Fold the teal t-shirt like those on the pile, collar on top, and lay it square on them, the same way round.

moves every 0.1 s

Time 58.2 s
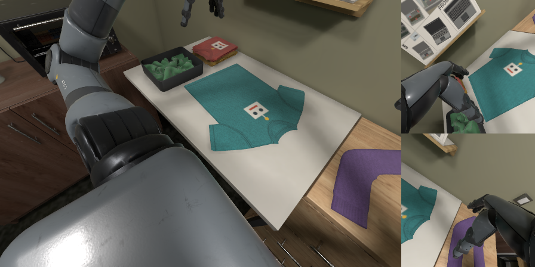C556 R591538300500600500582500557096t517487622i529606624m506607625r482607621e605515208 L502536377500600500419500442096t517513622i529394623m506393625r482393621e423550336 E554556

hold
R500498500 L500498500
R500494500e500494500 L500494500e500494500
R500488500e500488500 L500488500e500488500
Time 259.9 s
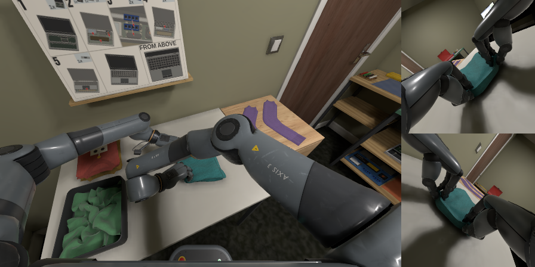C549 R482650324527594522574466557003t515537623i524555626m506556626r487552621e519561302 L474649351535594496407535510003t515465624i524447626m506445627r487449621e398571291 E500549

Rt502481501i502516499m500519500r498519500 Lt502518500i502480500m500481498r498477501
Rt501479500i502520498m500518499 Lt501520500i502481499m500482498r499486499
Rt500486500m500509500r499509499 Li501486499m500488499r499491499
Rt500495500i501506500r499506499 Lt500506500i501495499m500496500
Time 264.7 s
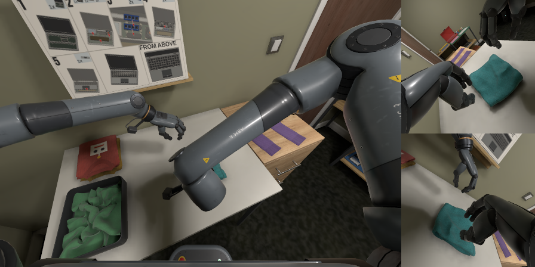C549 R495619315499598520489480597033t517523623i526572625m506573625r485573621e565522309 L471620355512599501402512486022t517469621i525432623m506429623r485428621e390546289 E500549

R517503502500485500500 L517504504500498502500t499510502i500496501m500498501
R518503503499484500500 L518504504500498502500i500497501m500499501e511497513
R517503504499484500500 L518504505500498502500
R516503503500484500500 L518505505500498502500
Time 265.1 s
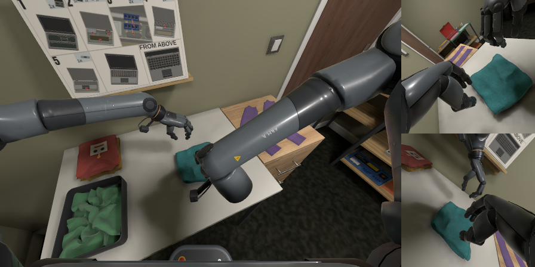C549 R503620317493598518464481591034t517521623i526572625m506572624r485573621e578517303 L479621357508600501402508483033t516477623i526429625m506428625r485428621e395545294 E500549

R516504503500483499500 L519506505500498502500
R515504504499483499500 L518506505499497502500
R515504504499483500500e528497482 L518506505499497502500
R514505504499483500500e530503482 L518507505500498502500
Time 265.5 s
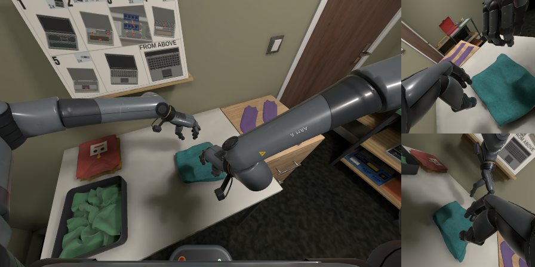C549 R509622318490598515442481579034t517521623i526572625m506572624r485573621e589513296 L487624359505600500402505479034t516478623i526428625m506428625r485428621e401546299 E500549

R514506504499482500500e530507482 L519507505500498503500
R513506503499482500500e524507484 L517508504500497503500
R511505503500482500500e516503488 L516507504500497502500
R509506503500482500500e508501493 L515508504500498502500
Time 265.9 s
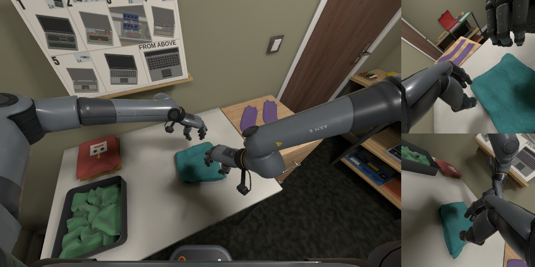C549 R514624319487598512425482563034t517521623i526572625m506572624r485573621e599516289 L494627361501600500403501476034t516478623i526428625m506428625r485428621e407547304 E500549

R508506504499483500500e502499497 L514507504500498502500
R508506504499483499500e498498501 L513508504
R508507504500483499500 L514509504500499501500
R507508505500484500500 L513510503500499501500
